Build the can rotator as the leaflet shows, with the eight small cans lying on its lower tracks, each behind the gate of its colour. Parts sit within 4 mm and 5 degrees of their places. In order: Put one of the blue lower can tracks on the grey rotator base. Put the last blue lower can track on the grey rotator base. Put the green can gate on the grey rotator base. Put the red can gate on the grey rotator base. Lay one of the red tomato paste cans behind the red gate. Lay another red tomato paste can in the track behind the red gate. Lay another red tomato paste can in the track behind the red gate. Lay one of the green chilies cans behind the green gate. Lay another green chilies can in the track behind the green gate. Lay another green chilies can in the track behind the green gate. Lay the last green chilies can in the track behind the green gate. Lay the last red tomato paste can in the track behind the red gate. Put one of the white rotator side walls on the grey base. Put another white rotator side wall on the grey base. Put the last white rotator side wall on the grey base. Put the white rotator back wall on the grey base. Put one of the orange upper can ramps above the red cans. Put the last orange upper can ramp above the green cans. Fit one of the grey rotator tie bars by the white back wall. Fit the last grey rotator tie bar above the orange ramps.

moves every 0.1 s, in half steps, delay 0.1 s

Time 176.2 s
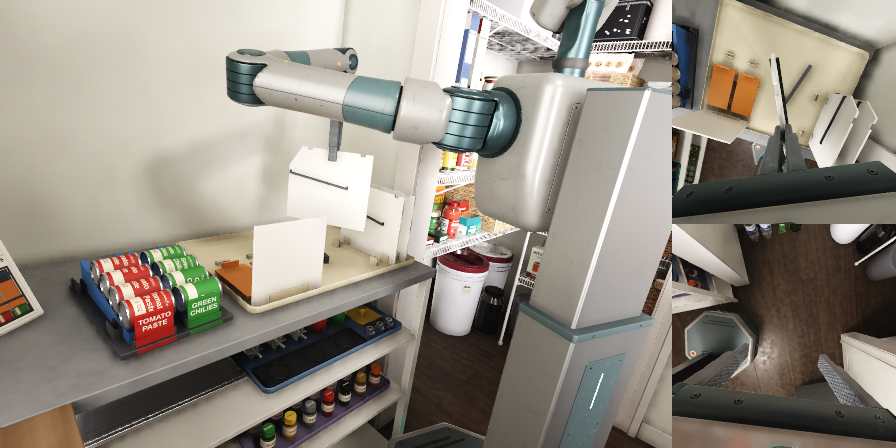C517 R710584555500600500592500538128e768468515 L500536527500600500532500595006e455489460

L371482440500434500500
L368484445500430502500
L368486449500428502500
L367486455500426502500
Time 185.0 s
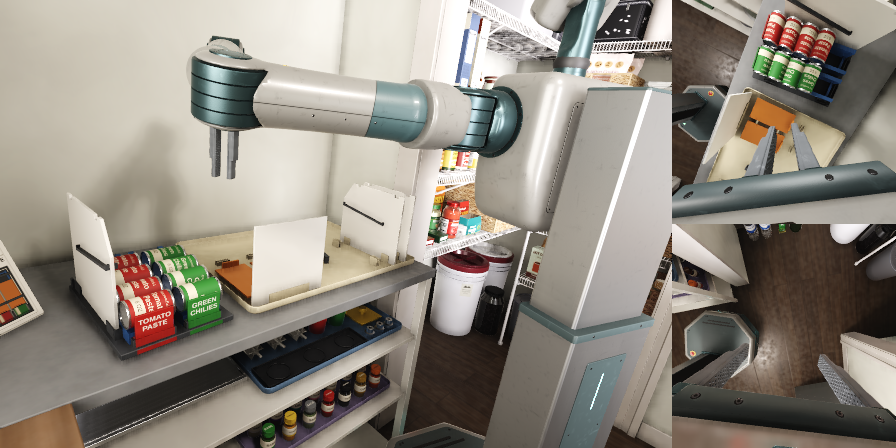C517 R710584555500600500592500538128e768469516 L442545478499600500406499535028e459497399

L611490584502580498500
L613490585502580498500
L613492585500580498500
L613494585500578498500e480488600
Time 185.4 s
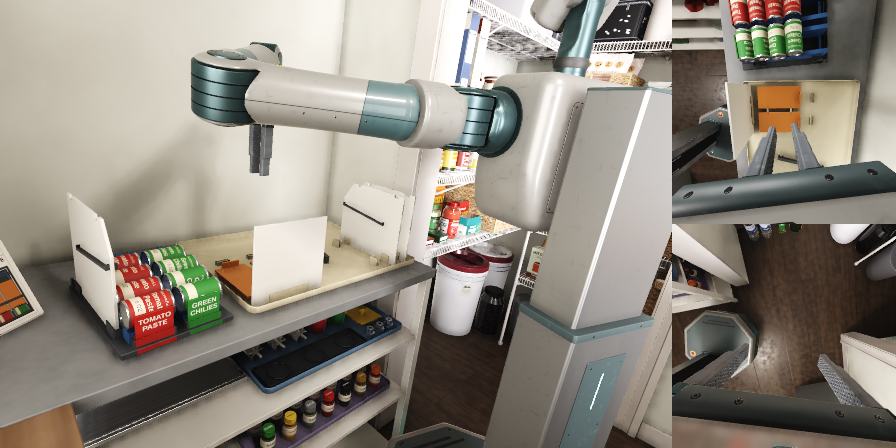C517 R710584555500600500592500538128e768469516 L458544491500600500428499569028e456497408

L611496584500578498500
L611498584500578498500
L612500582500576498500
L612504582502574498500
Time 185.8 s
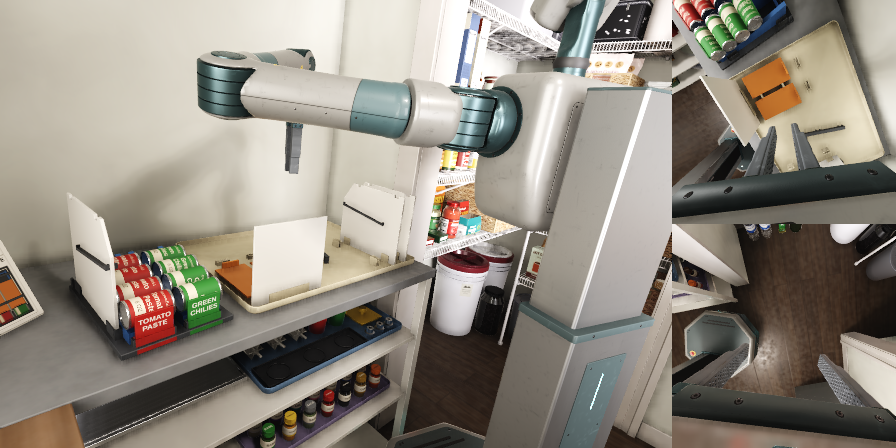C517 R710584555500600500592500538128e768469516 L479544507500600500472500596028e452494431

L612508582502572498500e504494630
L612512582502572500500e510494633
L612514582500570500500e517494638
L612516582500566500500
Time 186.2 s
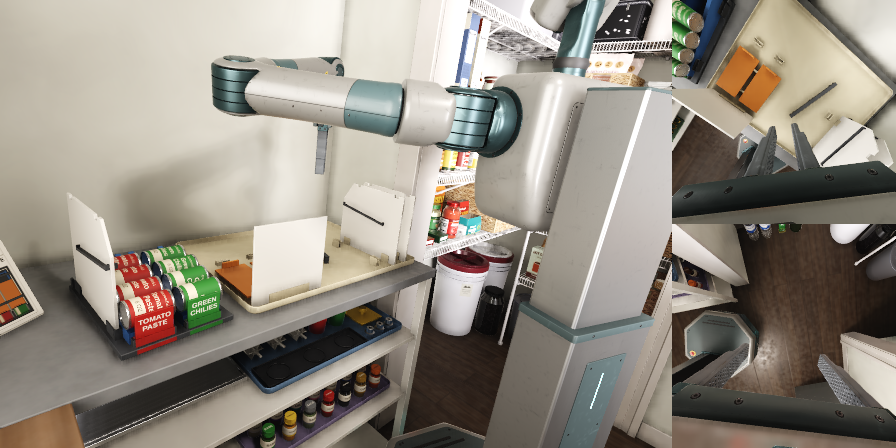C517 R710584555500600500592500538128e768469516 L498545521500600500515500599028e453493454

L610518582500562498500
L610520582502558498500
L608522580502556498500
L608524580502552500500e555510629
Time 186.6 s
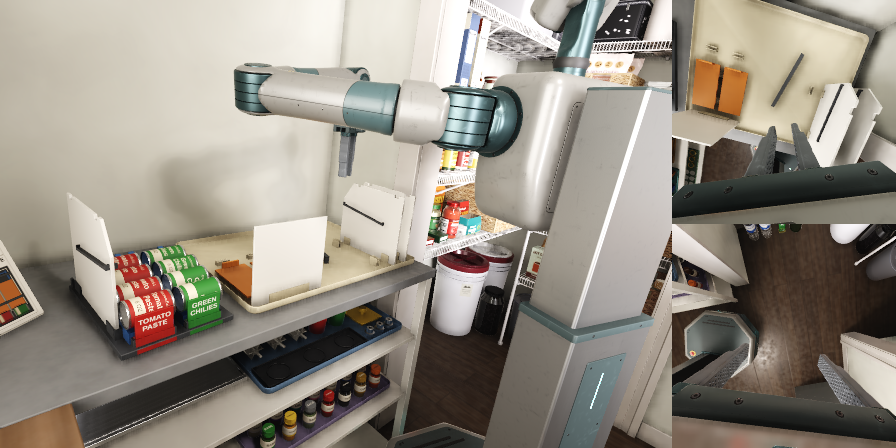C517 R710584555500600500592500538128e768469516 L514548534500600500545500589028e458494472

L604526577502546500500e558508619
L595526572502538500500
L577524557500530498500
L555520540502520498500
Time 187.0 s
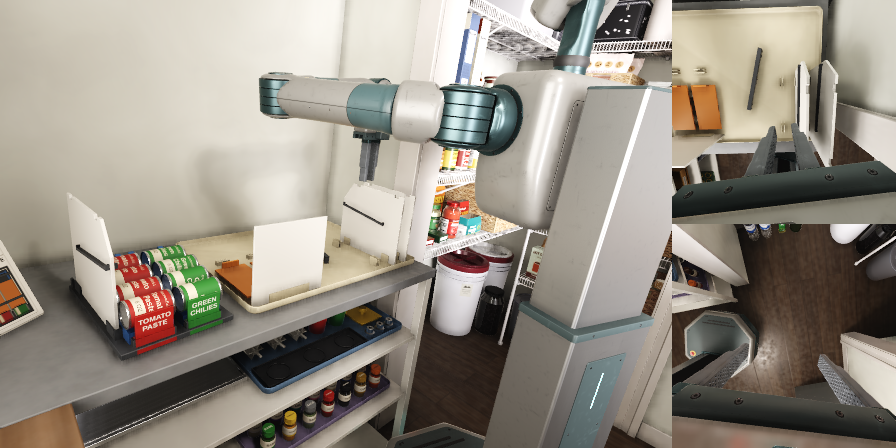C517 R710584555500600500592500538128e768468516 L532553547500600500569500573028e468496493

L533514523502512498500
L515508508
hold
hold
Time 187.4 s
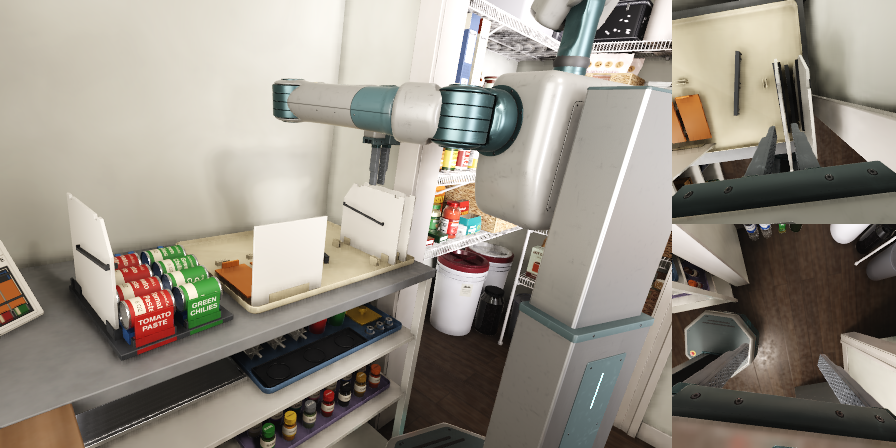C517 R710584555500600500592500538128e768468516 L540556553501600500575499566028e473498500

L498498498500500500500
hold
L498500498
L500512500
L500528500
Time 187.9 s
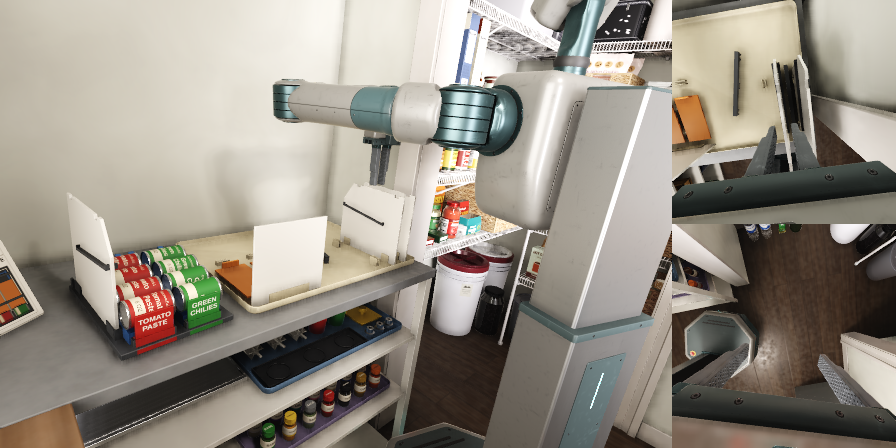C517 R710584555500600500592500538128e768468516 L540556553500600500575499566028e473498501

L500544500
L498552498
L498550498
L498538498
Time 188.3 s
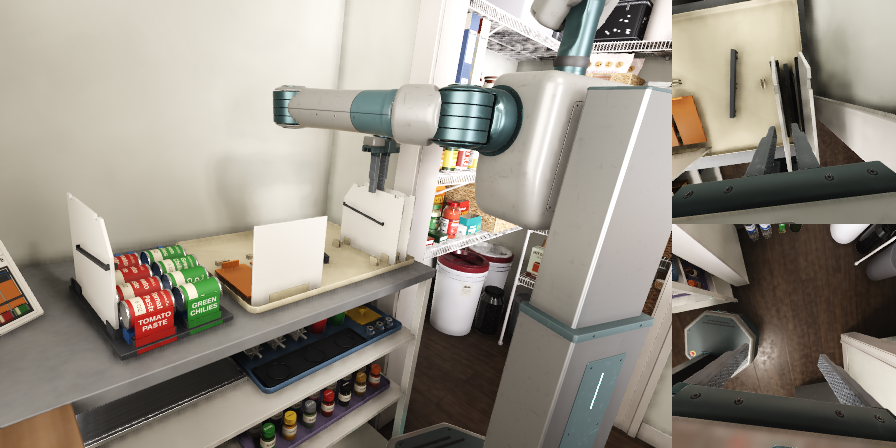C517 R710584555500600500592500538128e768468516 L540564554501600500575500566028e473503501

L500522498
hold
hold
L499500496500500502472
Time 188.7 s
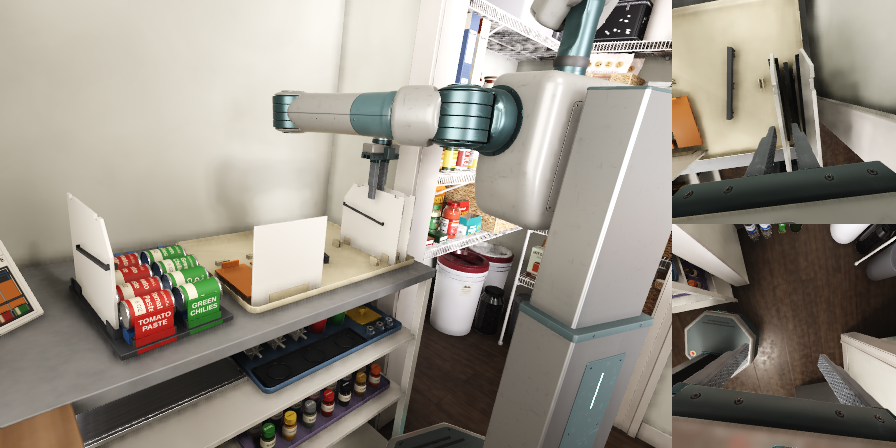C517 R710584555500600500592500538128e768468516 L540567554501600500575500566028e473504501

hold
hold
L498498498
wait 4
L496500497
L494500497
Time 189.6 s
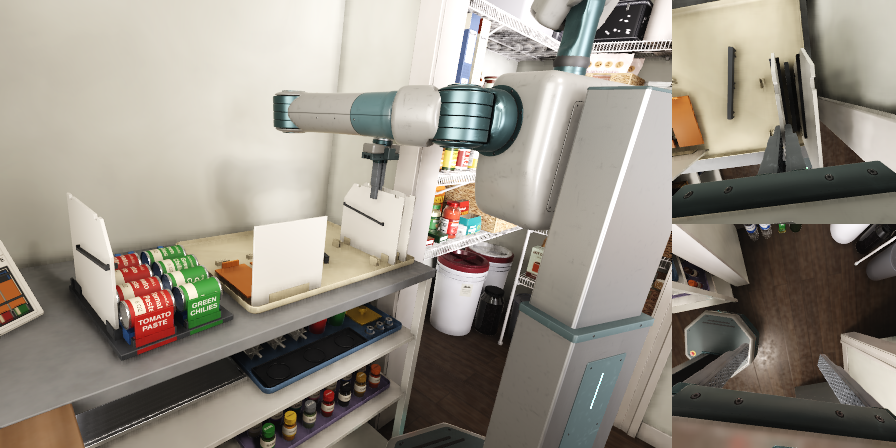C517 R710584555500600500592500538128e768468516 L540567554500600500575500566006e474504501

hold
hold
hold
L497486495
L497470495
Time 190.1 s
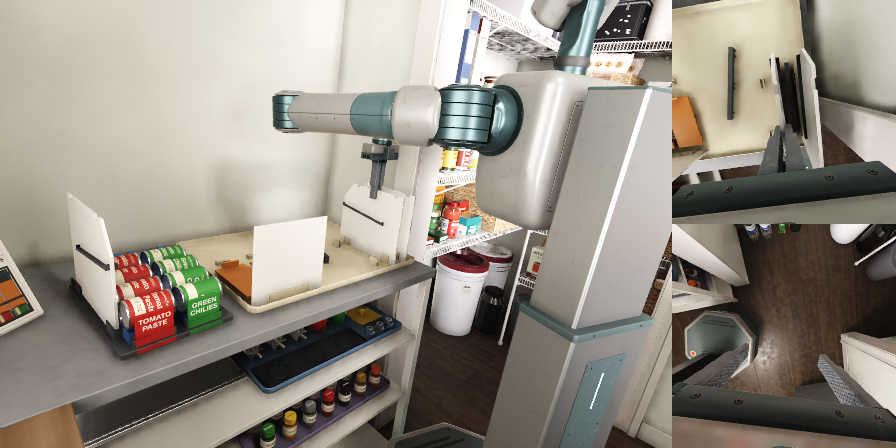C517 R710584555500600500592500538128e768468516 L540567554500600500575500566006e473504500

L497448495
L497436494500500500500
L486430486500494500500
L471434474500486500500
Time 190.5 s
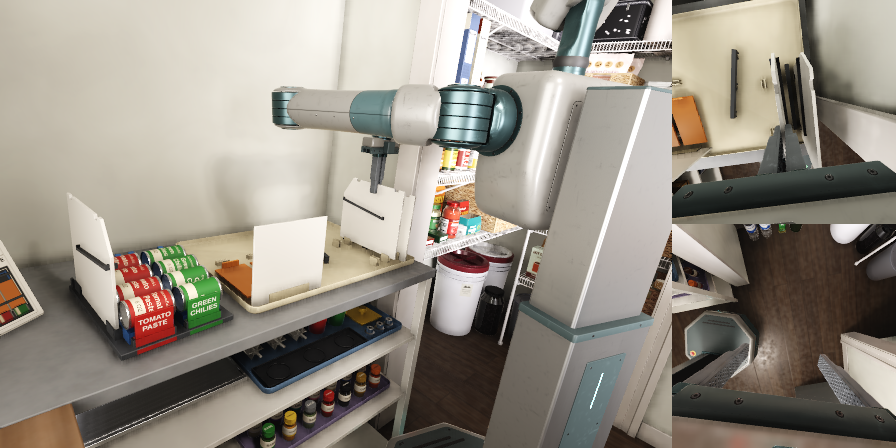C517 R710584555500600499592500538128e768468516 L539561553500600500575500566006e473501500

L446442454500474500500
L422452435500462500500e449470416
L402460422500452500500e439478390
L393468414500444500500e440484379
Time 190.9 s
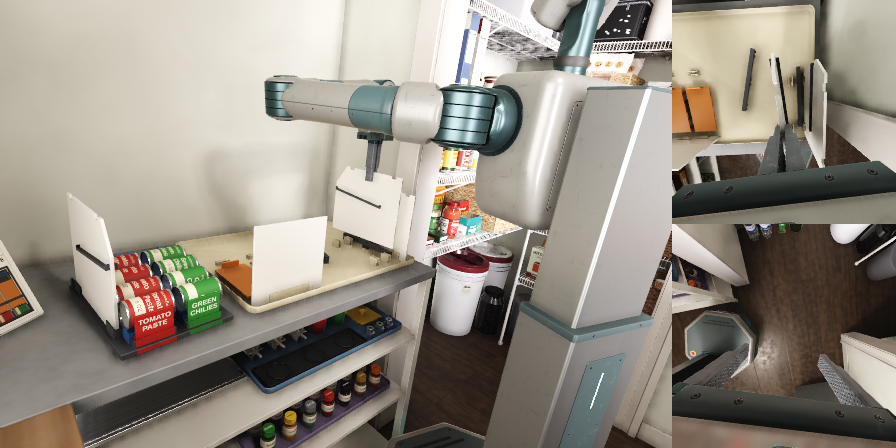C517 R710584555500600499592500538128e768468516 L530551546500600500563500577006e465495487

L389474412500436500500e444492369
L389478412500432502500e452494368
L389480414500426502500e457494361
L387480413500424502500e467496362
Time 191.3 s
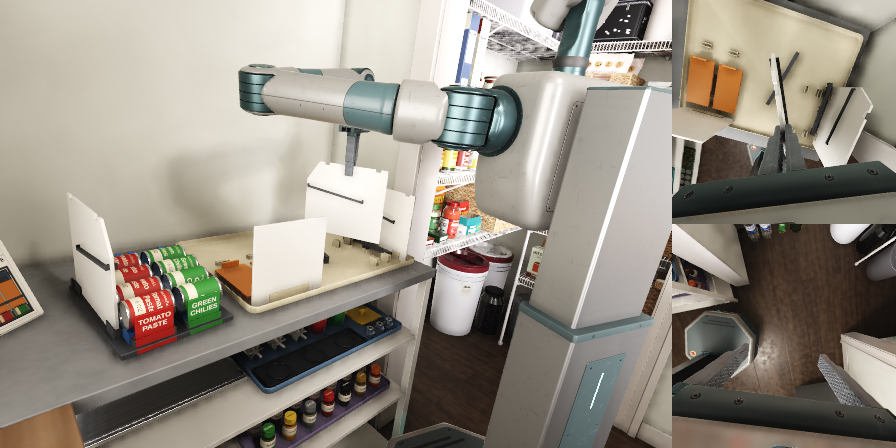C517 R710584555500600500592500538128e768468516 L513547533501600500536500593006e458494470

L385480415500420500500e475498361
L384478417500416500500e484498369
L384476419500414500500
L384472423500412502500
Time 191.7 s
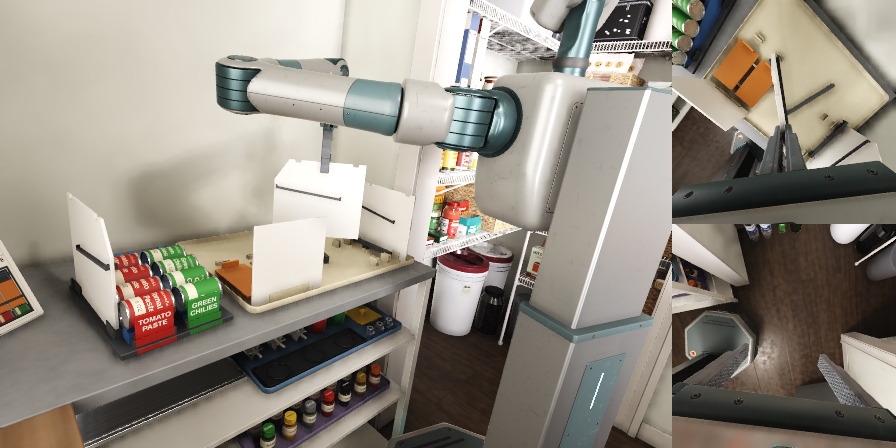C517 R710584555500600500592500538128e768469515 L492544518501600500483500599006e452493441

L384470423500412502500
L383468427500410502500
L383466425500408500500
L383468425500408500500
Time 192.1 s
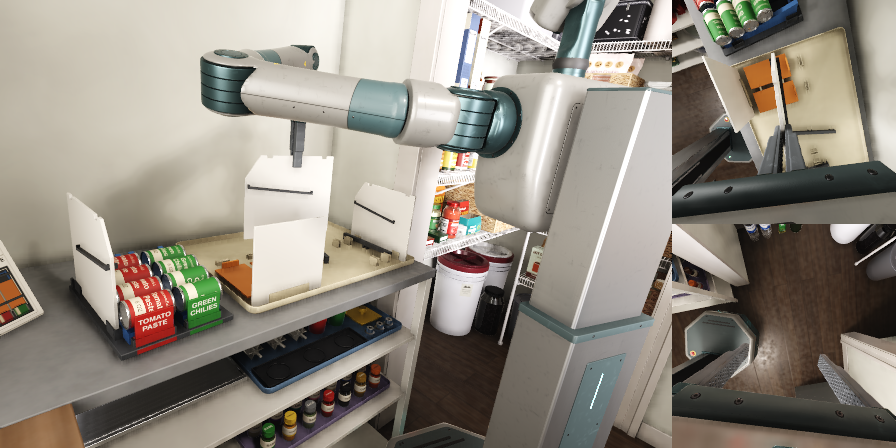C517 R710584555500600500592500538128e768469515 L474540507500600500441500581006e453494427

L384470423500410502500
L386472421500412502500
L388474418500412502500
L389478414500414502500
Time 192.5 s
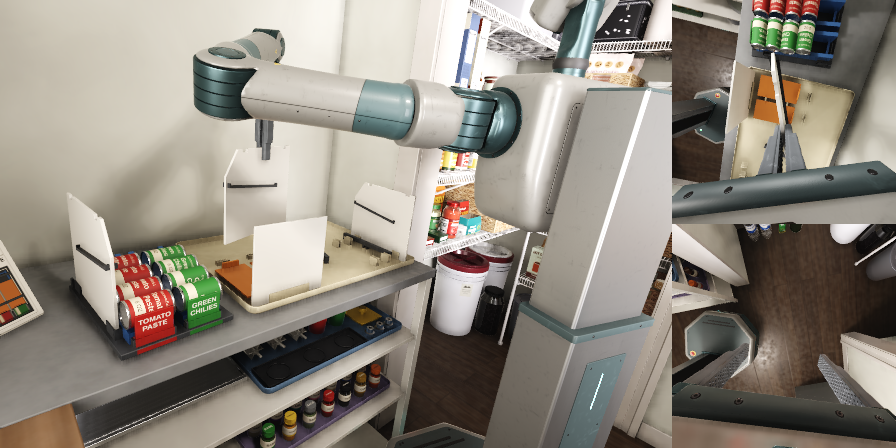C517 R710584555500600500592500538128e768469515 L454535494500600500408500540006e455495414

L391482412500416502500
L391486410500420502500
L394488408500422500500
L396492407500426502500
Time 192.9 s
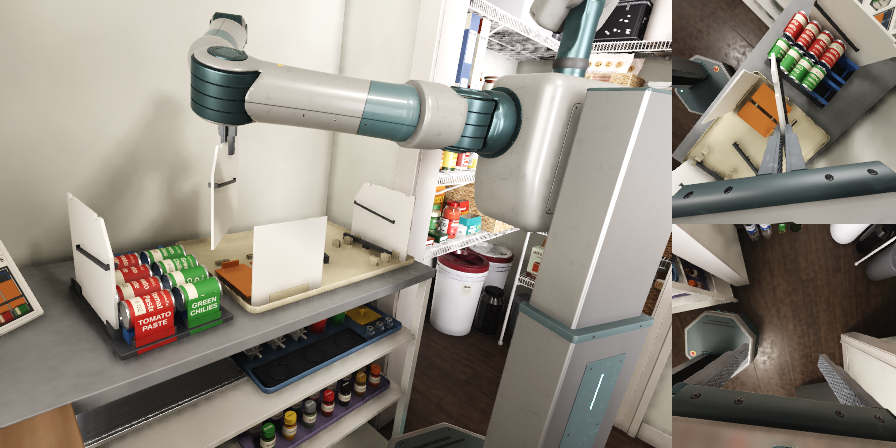C517 R710584555500600500592500538128e768469515 L433532478500600500401500485006e458496402

L396494405500432502500
L398496403500436502500
L400500403500442502500
L404504406500450502500
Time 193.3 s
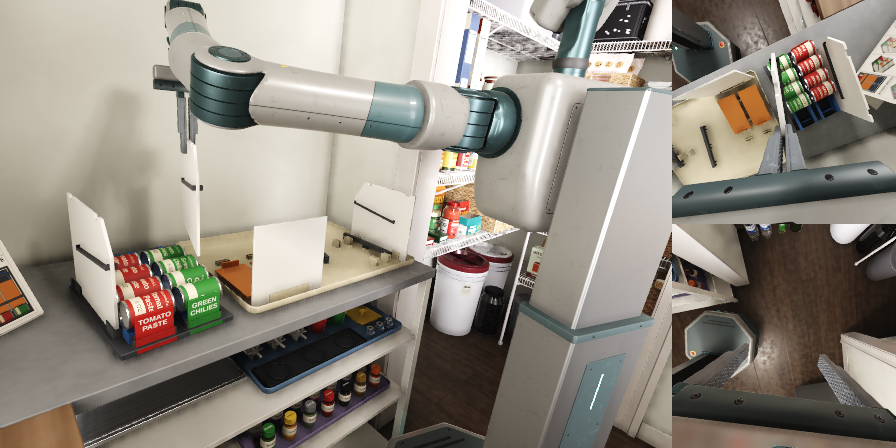C517 R709584555500600500592500538128e768469515 L417532464500600501413500451006e459497397

L416508420500462502500
L434512436498474502500
L457514458498486502500
L479516477
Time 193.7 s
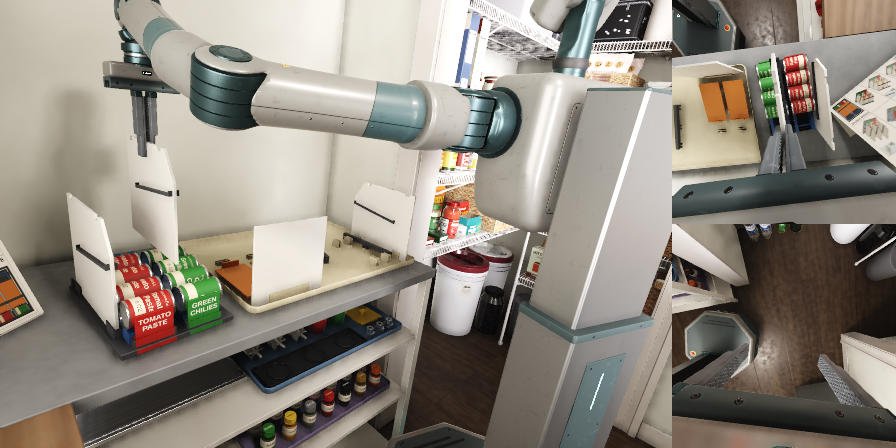C517 R709584555500600500592500538128e768469516 L401534449500600500430500429006e460497395

hold
L500502498
hold
hold
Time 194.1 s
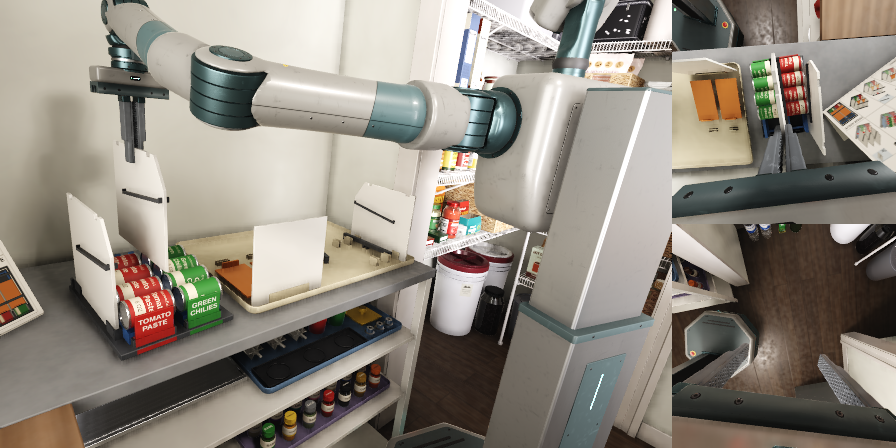C517 R709584555500600500592500538128e768469516 L399536447499600500430500428006e460497395

hold
hold
L506494501
hold
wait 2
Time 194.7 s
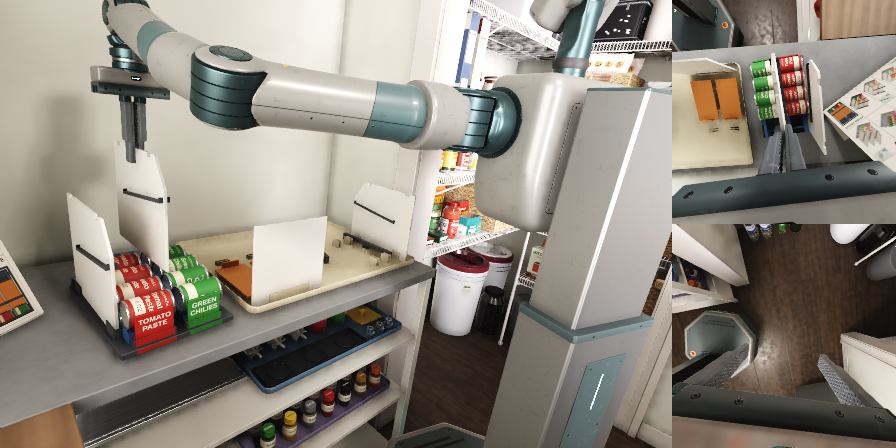C517 R709584555500600500592500538128e768469516 L399536447499600500430499428006e460497395

hold
L504498501500500498500
L504504501
L504514503
L504526501500498500500
L504542499
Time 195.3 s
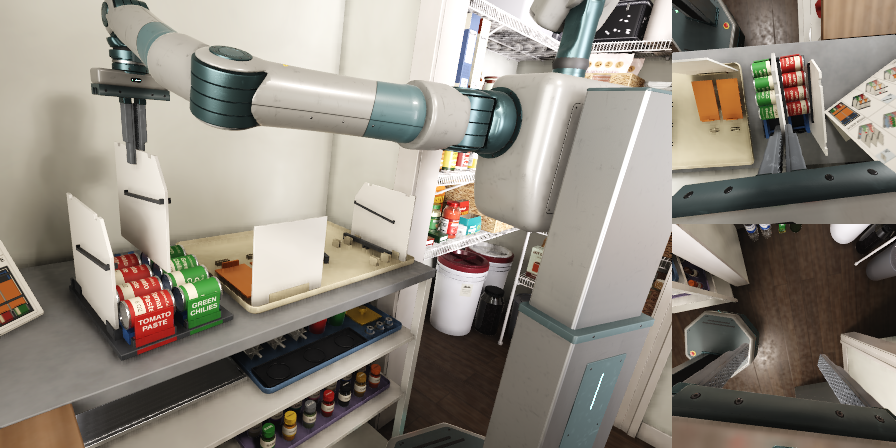C517 R709584555500600500592500538128e768469516 L399538448500600500430500428006e460497395

L504554499
L502560498
L502560498
L502554498
